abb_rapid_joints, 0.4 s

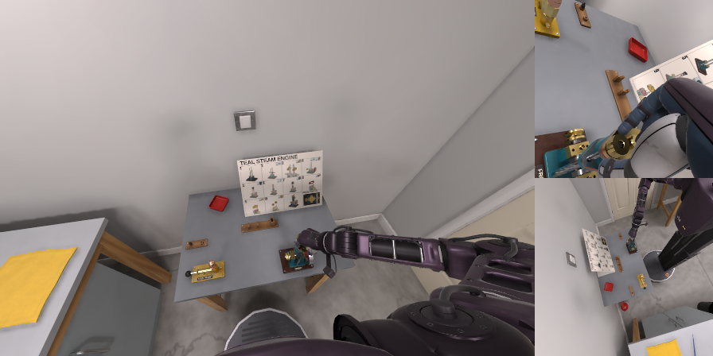R joints 27 69 -77 121 23 -30 33, 332 -182 191, 0 0 -100, 74 68 0, 16, tips 13 20 105, 12 61 105, 5 37 62, -8 34 55, -18 33 50. Torso joints 871. Base. Camera 128 -17 830, 65 -11 -75, -17 -99 0
MoveAbsJ [27.3,68.7,-76.9,120.5,23.3,-29.8,33.2], vmax, fine, tool0;
g_MoveTo 15.9;
Set_thumb [12.7,20.1,104.5];
Set_index [12.2,60.6,105.4];
Set_middle [5.5,36.6,62.0];
Set_ring [-7.9,34.0,55.0];
Set_little [-18.2,33.1,49.6];
Set_torso [871.3];
Set_base [0.0,0.0,0.0];

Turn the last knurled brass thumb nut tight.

MoveAbsJ [29.3,71.1,-76.5,124.9,26.2,-32.3,32.6], vmax, fine, tool0;
g_MoveTo 15.3;
Set_thumb [12.9,19.7,104.6];
Set_index [12.3,58.5,105.0];
Set_middle [5.4,36.7,62.2];
Set_ring [-8.0,34.1,55.0];
Set_little [-17.9,33.1,49.4];
Set_base [-0.2,0.2,0.0];
